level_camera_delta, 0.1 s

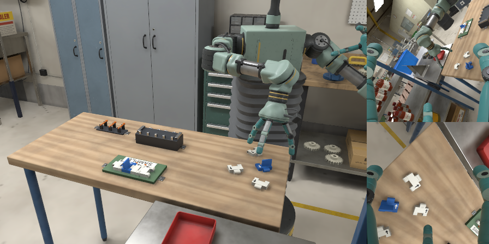R 269 504 864, -18 94 -28, -98 -17 7, 142, tips 0 -82 147, 71 41 147, -71 41 147. L 632 251 1143, -87 12 -47, -40 37 84, 142, tips 0 82 147, 71 -41 147, -71 -41 147. Base. Camera 1571, 0 43 90, 100 1 0

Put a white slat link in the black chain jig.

R500504500t500503500i497498500m503498500 L500500500500500500500 B500500500
